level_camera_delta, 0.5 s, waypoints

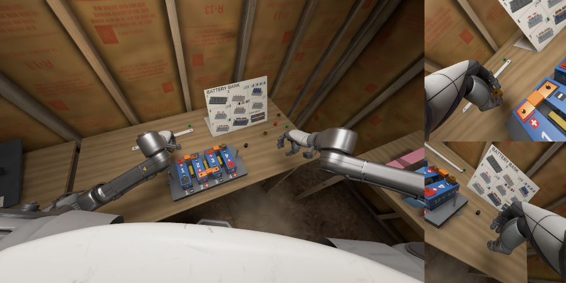R 340 568 348, 0 100 0, -36 0 93, 28, tips 15 29 134, 26 73 135, 7 73 135, -11 43 71. L -204 608 384, 1 100 1, 9 1 -100, 18, tips 16 -34 134, 26 -69 135, 6 -68 135, -11 -47 60. Base. Head 5 55. Camera 761, 0 82 57, 100 0 0

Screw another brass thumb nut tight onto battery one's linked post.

R501500500t499500500i500500500r500500500 L539501450499488501485t500489497i499506498m500504498r500500500 E501500
